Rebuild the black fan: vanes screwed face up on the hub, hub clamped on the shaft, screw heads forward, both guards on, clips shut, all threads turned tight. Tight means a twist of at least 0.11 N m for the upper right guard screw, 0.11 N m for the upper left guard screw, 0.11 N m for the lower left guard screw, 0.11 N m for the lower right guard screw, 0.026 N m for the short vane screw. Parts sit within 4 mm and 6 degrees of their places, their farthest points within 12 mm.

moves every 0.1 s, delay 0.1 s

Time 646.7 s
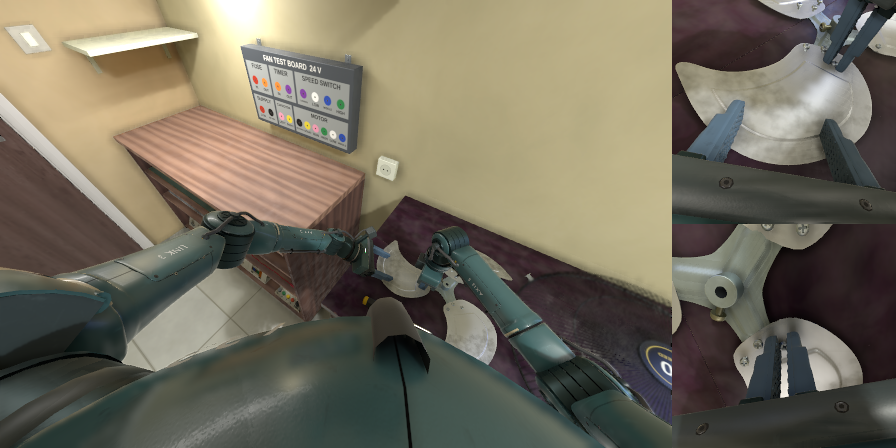C549 R566660328501600500446501416008e588601256 L542658342583555495494499400072e450581311 E511549

hold
R501502501499500500504
hold
hold
R501502502
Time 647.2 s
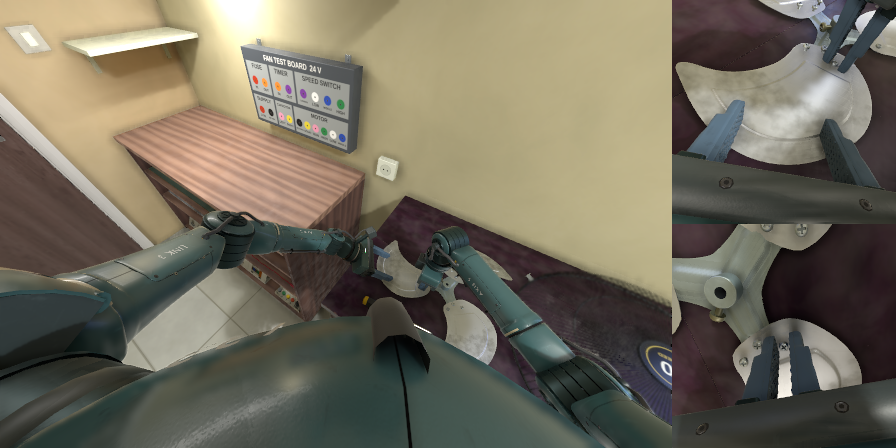C549 R566660327501600499446500416012e588601257 L542658342583555495494499400072e450581311 E511549

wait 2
R500502503
R499501504501496501500
R499501504501476501500
R500502502500454500500
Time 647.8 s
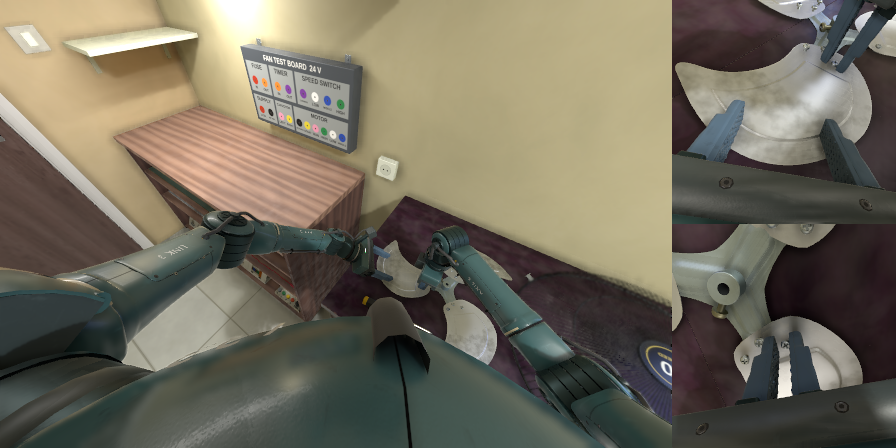C549 R566659328501600500447501415012e588601257 L542658342583555495494499400072e450581311 E511549

R501502502500443500500
R501502501499444500500
R501502501499465500500
R501502501500486500500
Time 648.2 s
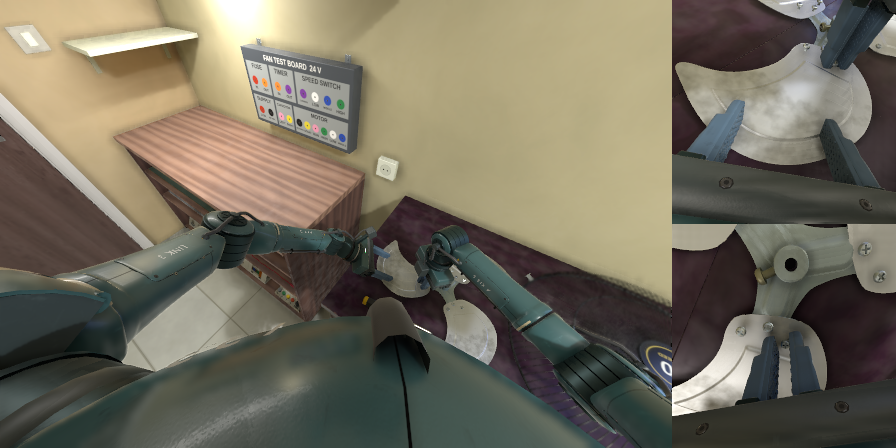C549 R566659328501600500524500403012e593597259 L542658342583555495494499400072e450581311 E511549

hold
hold
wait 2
R499503500
hold
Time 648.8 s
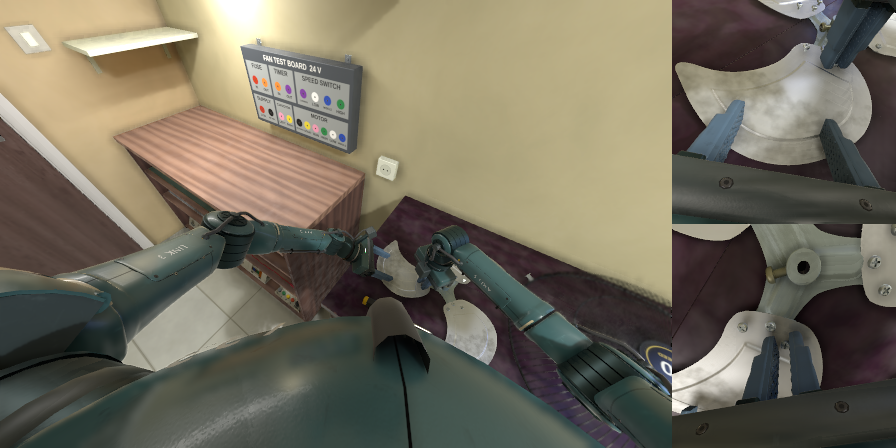C549 R566659328501600501529500404012e594596260 L542658342583555495494499400072e450581311 E511549

hold
R499503500499500501495
hold
hold
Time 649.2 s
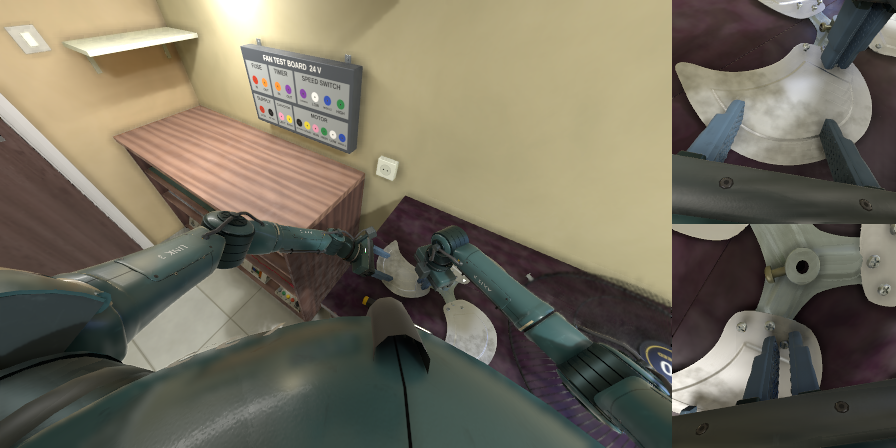C549 R566659328501600500529500404008e594596260 L542658342583555495494499400072e450581311 E511549

R499503501500500500497
R499503501500511500500
R499503501499532501500
R499503501499547501500
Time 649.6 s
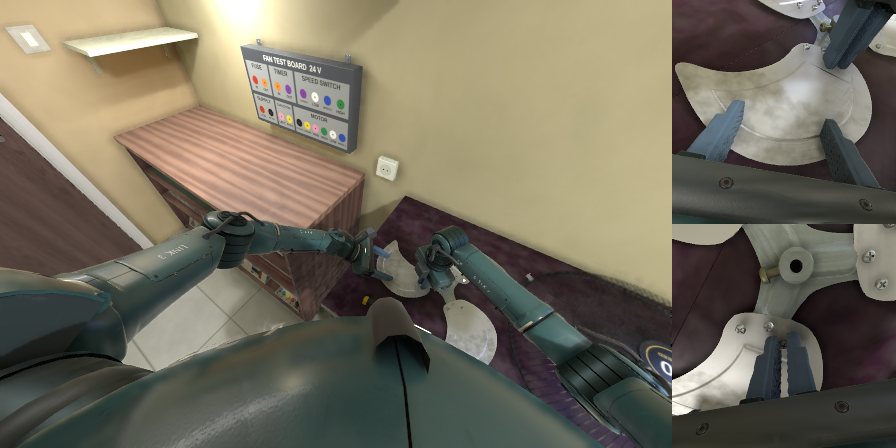C549 R566659328502600500518500402008e594596259 L542658342583555495494499400072e450581311 E511549

R499503501500552501500
R499503502500554501500
R499503502500554501500e481513493
R500503502500543500500
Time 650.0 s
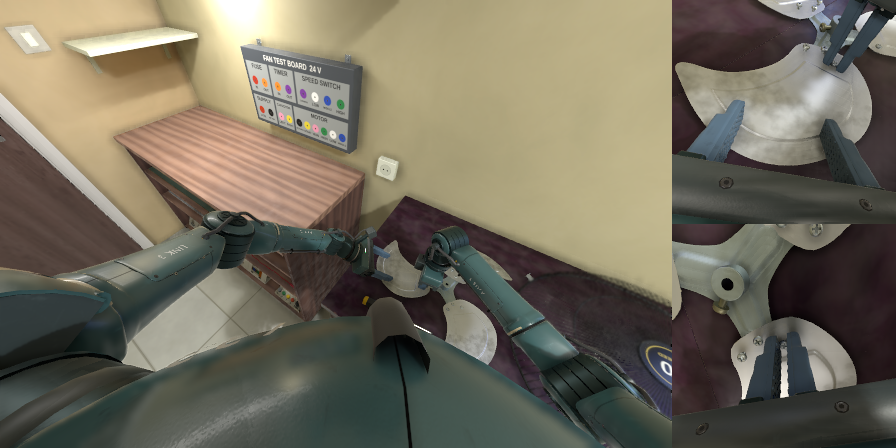C549 R566660328501600500447500415008e589600257 L542658342583555495494499400073e450581311 E511549

R500503502500523500500
hold
hold
R501502501500500500500
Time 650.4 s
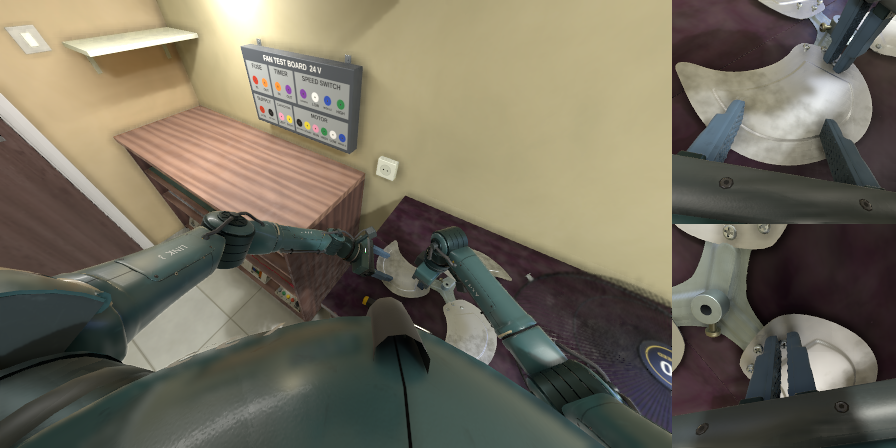C549 R566660328502600500425501434008e585603256 L542658342583555495494499400073e450581311 E511549

hold
hold
hold
R501502502499500500503
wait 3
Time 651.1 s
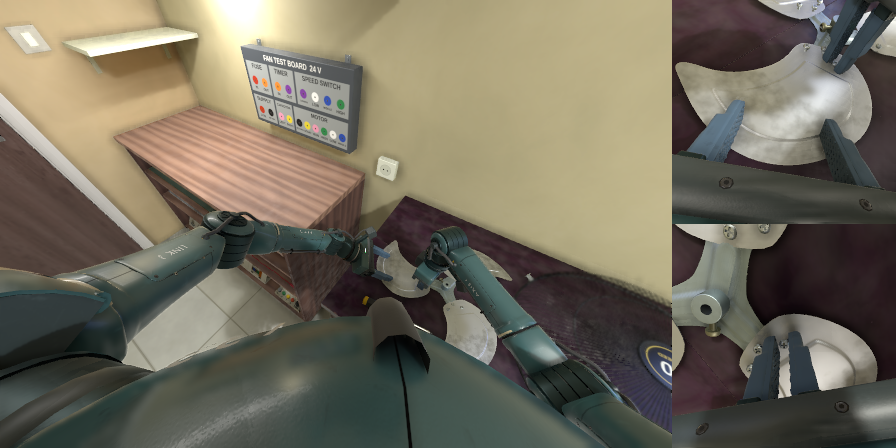C549 R566660328502600500425501434011e585603256 L542658342583555495494499400072e450581311 E511549

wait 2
R500502502500500501500
R500502502500497501500
R500502502500477501500
R500502502500454500500
R500502501500443500500
